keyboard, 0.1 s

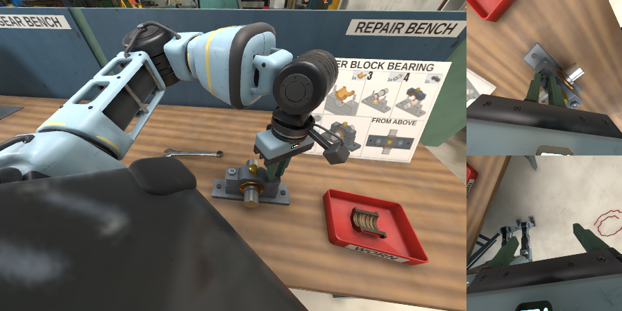R 393 148 -231, 0 100 0, 69 0 -72, 110. L 100 297 225, 0 100 0, -90 0 -43, 16. Base. Head 46 47. Camera 403, 0 73 69, 100 0 0

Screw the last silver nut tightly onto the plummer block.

L> e12 x6
